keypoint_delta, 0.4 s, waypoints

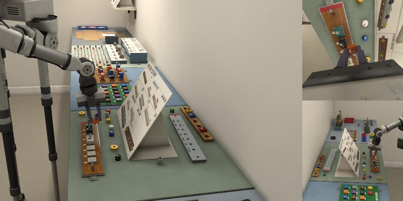R -203 583 1179, 15 99 4, 96 -16 21, 27. Base. Camera 670, 2 39 92, 100 -4 0

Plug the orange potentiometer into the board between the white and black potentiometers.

R482525465526495505475504493 B500500500
